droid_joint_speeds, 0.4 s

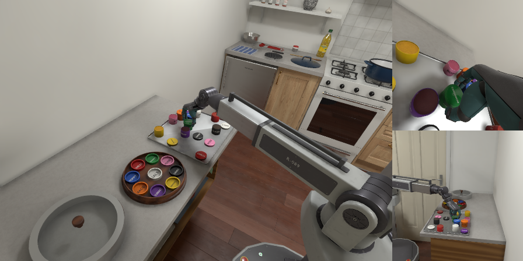R joints 44 91 183 -1 -54 2, 618 -526 914, 0 0 -100, 70 -71 0, 54, tips 15 10 123, 24 79 123, 6 79 123, -7 27 64, -17 31 56. Torso joints 601. Camera 508 419 1565, 5 -80 -60, -99 -13 9

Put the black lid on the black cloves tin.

[0.00, 0.01, -0.003, 0.00, -0.01, 0.00, 0.31, 0.000, 0.001, -0.001, -0.001, 0.011, 0.000, 0.000, 0.009, 0.000, -0.002, 0.005, 0.019, -0.002, 0.000, 0.021, 0.000]
